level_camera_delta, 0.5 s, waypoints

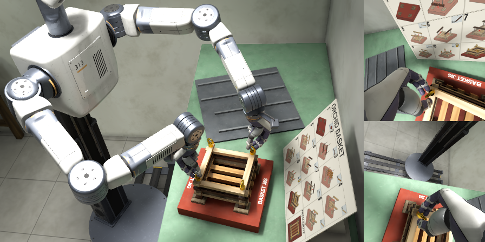R -80 1013 770, 40 88 -25, -67 47 58, 12, tips 15 33 125, 23 60 125, 7 60 125, -10 41 60, -22 40 54. L 120 1014 874, -43 88 -20, -73 -47 -50, 14, tips 16 -32 124, 24 -61 125, 6 -61 125, -10 -41 60, -22 -40 54. Base. Camera 1198, -9 70 71, 99 12 0

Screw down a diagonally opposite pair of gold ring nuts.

R505478496500367500505t500498500i500502500m500502500r500500504l500500502 L495477495500367499504t499502500i500498500m500498500r499500504l501501504 B500500500
